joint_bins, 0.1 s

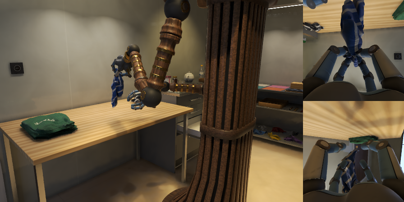R joints -81 -15 48 103 36 -31 -74, 614 90 946, 60 68 -42, -34 69 63, 71, tips 0 -45 179, 45 0 179, 0 46 179, -45 0 179. L joints -103 -16 88 133 5 -77 -30, 685 159 1171, 81 -14 -57, -27 77 -58, 8, tips 0 14 174, 13 0 172, 0 -14 172, -9 4 171. Torso joints 549. Base. Camera -596 1129 1319, 68 -70 -22, -72 -69 0

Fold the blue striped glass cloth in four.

145 130 107 128 97 135 157 93 128 128 128 128 128 128 128 128 128 128 128 128 128 128 128 128 128 128 128 0 128 128 128 128 128 128 128 128 128 128 128 128 128 128 128 128
